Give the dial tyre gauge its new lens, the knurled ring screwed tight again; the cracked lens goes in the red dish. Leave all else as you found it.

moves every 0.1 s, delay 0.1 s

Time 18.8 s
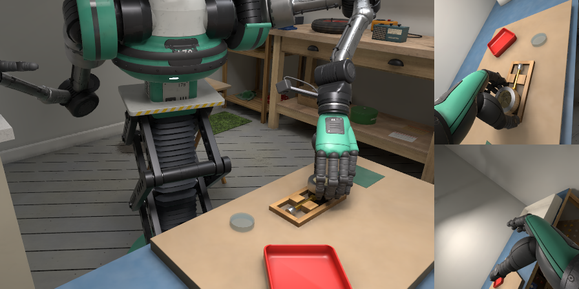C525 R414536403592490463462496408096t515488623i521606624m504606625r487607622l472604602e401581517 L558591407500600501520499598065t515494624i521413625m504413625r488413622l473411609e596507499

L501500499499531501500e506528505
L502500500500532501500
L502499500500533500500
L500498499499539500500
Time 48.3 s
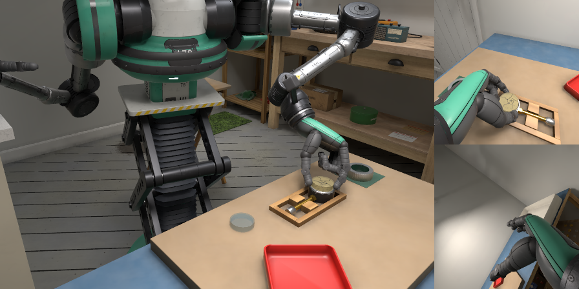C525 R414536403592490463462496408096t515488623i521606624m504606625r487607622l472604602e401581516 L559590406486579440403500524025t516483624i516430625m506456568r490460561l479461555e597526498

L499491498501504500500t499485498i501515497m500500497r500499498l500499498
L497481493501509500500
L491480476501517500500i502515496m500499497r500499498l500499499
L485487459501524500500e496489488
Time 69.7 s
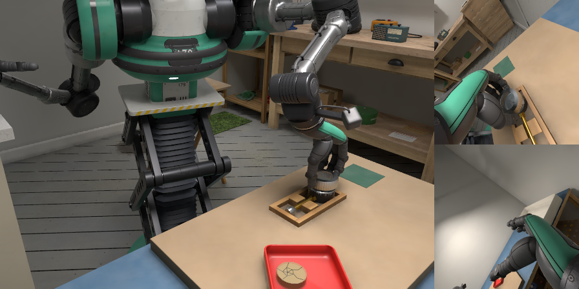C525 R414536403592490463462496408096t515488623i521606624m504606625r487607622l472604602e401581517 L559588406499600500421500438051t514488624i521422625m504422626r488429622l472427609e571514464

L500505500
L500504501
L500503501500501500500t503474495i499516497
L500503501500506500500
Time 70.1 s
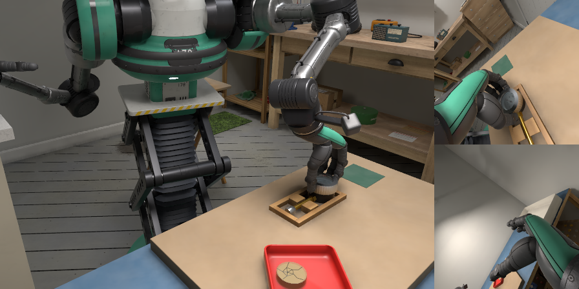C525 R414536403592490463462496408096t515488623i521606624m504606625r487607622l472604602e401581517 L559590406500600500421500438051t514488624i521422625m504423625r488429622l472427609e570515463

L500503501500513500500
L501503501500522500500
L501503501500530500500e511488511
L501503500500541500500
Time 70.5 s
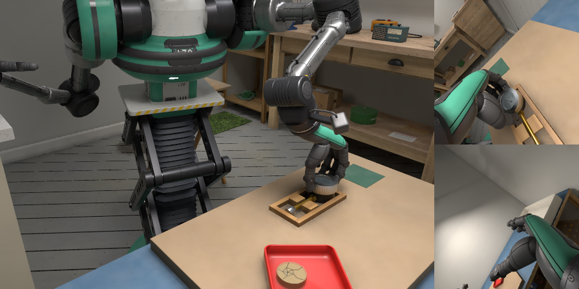C525 R414536403592490463462496408096t515488623i521606624m504606625r487607622l472604602e401581517 L559590406500600500412500453051t516488624i521422625m504423625r488429622l472427609e572513465

L500503500500550501500t500473496
L500503501500554501500e524486528
L500503501500555501500
L499504501500555501500e525491535
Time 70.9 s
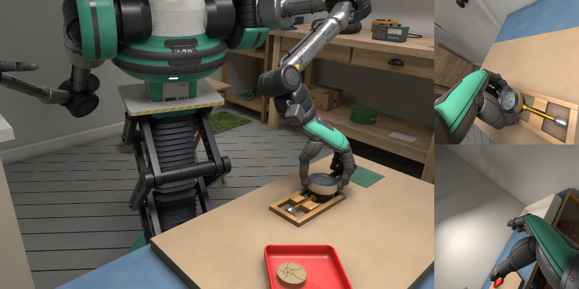C525 R414536403592490463462496408096t515488623i521606624m504606625r487607622l472604602e401581516 L559590406500600500401500517051t516488624i521422625m504423625r488429622l472427609e580507473

L498504501499555501500e529503542
L498503502499555501500e528511544
L498503502500554501500e525518543
L498503502500551501500
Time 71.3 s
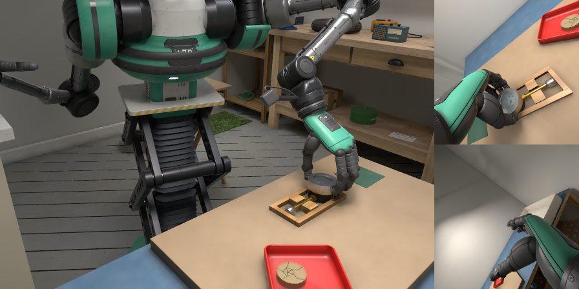C525 R414536403592490463462496408096t515488623i521606624m504606625r487607622l472604602e401581516 L559590406500600500434500575051t515488624i521421625m503423625r488429622l472427609e592507489

L498503502499548501500
L498503503499543501500
L498503503500537501500e502496508
L498503502500534501500
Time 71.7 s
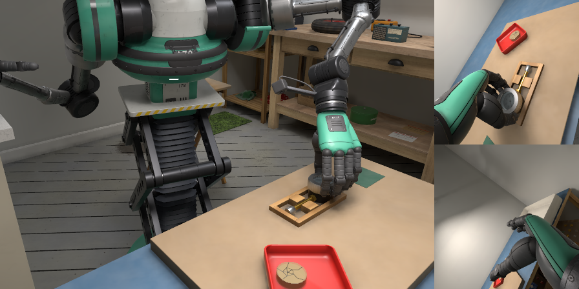C525 R414536403592490463462496408096t515488623i521606624m504606625r487607622l472604602e401582516 L559590406500600500499500600051t513487624i521421625m503422625r488429622l472427609e597510500

L498503502500533501500t504475495i499518497m501512497e503517502
L499503502500534501500
L499502502500536501500
L499502502500539501500t505473495
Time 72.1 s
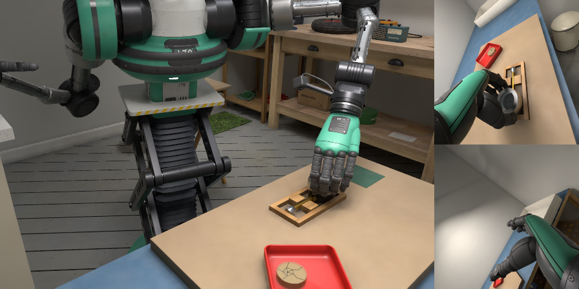C525 R414536403592490463462496408096t515488623i521606624m504606625r487607622l472604602e401581517 L558590406501600500551500586051t513487624i521421625m503422625r488429622l472427609e598515501

L499502502500545501500
L499502502500552501500
L499502502500555501500e481514459
L499502502500555501500
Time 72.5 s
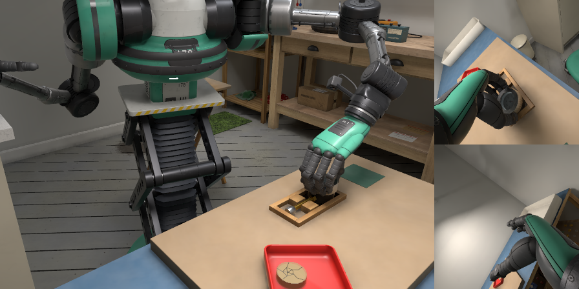C525 R414536403592490463462496408096t515488623i521606624m504606625r487607622l472604602e401581517 L558590406501600500592499540051t514487624i521421625m503422625r488429622l472427609e595523492

L499501502500555501500e470506453
L500502502500555501500
L500502501500555501500
L500502501501551500500e464501464
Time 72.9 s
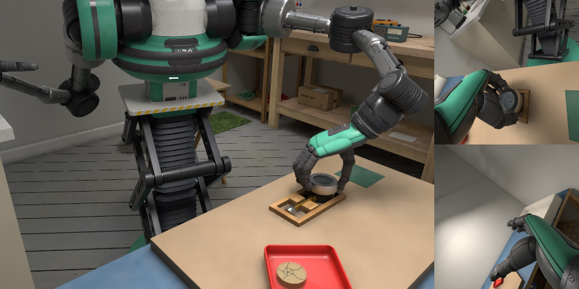C525 R414536403592490463462496408096t515488623i521606624m504606625r487607622l472604602e401581517 L558590406500600499596500473051t515488624i521422625m503423625r488429622l472427609e583526475

L500502501501541500500
L500501501501528500500
L500502501501514500500t501472494
hold
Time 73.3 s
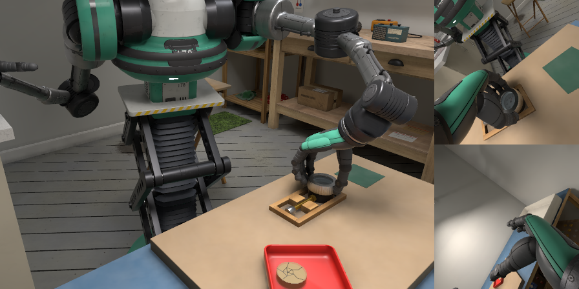C525 R414536403592490463462496408096t515488623i521606624m504606625r487607622l472604602e401581517 L558590406500600499557500418051t516488624i521422625m503423625r488429622l472427609e572526464

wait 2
Lt500481498i500511499m501507499
Lt500496500i500503500m500502500
Lt500501500i500499500m500499500r500499500l500499500
L501502501500498500500t500501500i500499500m500499500r500498500l500498500
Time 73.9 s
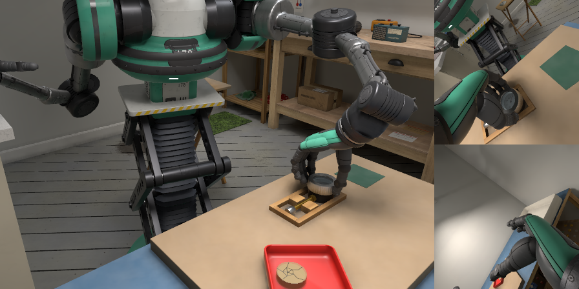C525 R414536403592490463462496408096t515488623i521606624m504606625r487607622l472604602e401581516 L558590406500600500554500416051t516488624i521421625m503423625r488429622l472427609e571526463

L501501501500491500500t500501500i500498500m500498500r500497500l500497500
L500500501500481500500t500502500i500497500m500497500r500497500l500497500
L500500500500465500500t500505500i500493500m500492500r500491500l500491500e522499519
L500499500500452500500t500504500r500487500l500487500
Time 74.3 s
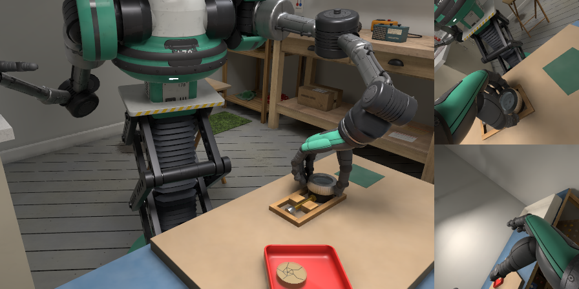C525 R414536403592490463462496408096t515488623i521606624m504606625r487607622l472604602e401581516 L558591407500600500565500424057t515491624i521419625m503420625r488426622l472424609e574527466

L500499501500445500500t500502500i500497500m501495500r500489500
L500499501500443501500t500499500e537496547
L500498501500443501500
L500498501500443501500r500499500e527489548
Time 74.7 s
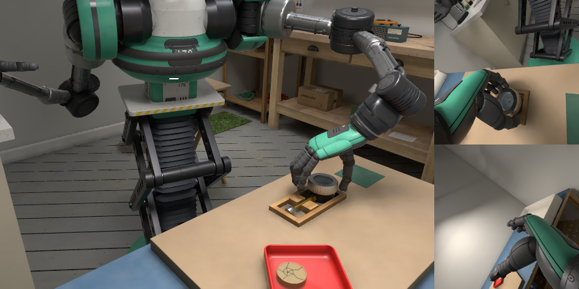C525 R414536403592490463462496408096t515488623i521606624m504606625r487607622l472604602e401581516 L558591406501600500599499488066t515494624i521413625m504413625r488414622l472411609e588526480

L499499501500443500500
L499499500500445500500e514478536
L499500500499453500500
L499499500499461500500
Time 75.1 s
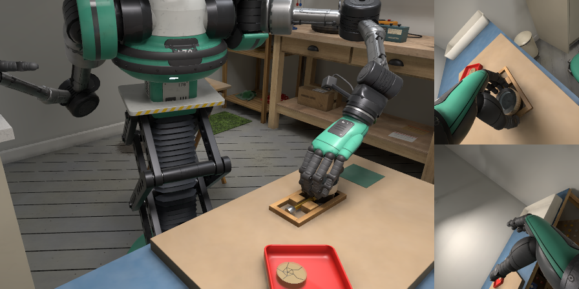C525 R414536403592490463462496408096t515488623i521606624m504606625r487607622l472604602e401581516 L558591407501600501583499556065t515493624i521413625m504413625r488413622l472411609e597520497

L499500501500466500500
L499500501500467500500e501490507
L500500500500467500500e502501506
L500499500500466500500
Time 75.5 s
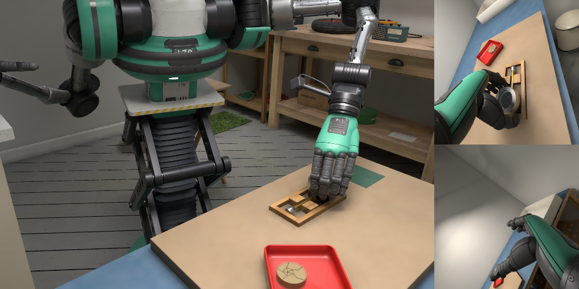C525 R414536403592490463462496408096t515488623i521606624m504606625r487607622l472604602e401581517 L558591407500600501541499591065t515493624i521413625m504413625r488413622l472411609e598513502

L500499499500463499500
L500500499500456499500
L501500499500450499500
L500500499500447499500e487502465
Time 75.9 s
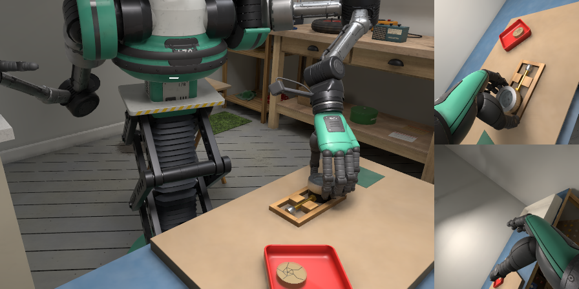C525 R414536403592490463462496408096t515488623i521606624m504606625r487607622l472604602e401581517 L558591407499600501482499598065t515493624i521413625m504413625r488413622l472411609e598515500

L500500499501445499500
L500499499501443499500e477503455
L500499500501443499500
L500500500502443499500e471510458
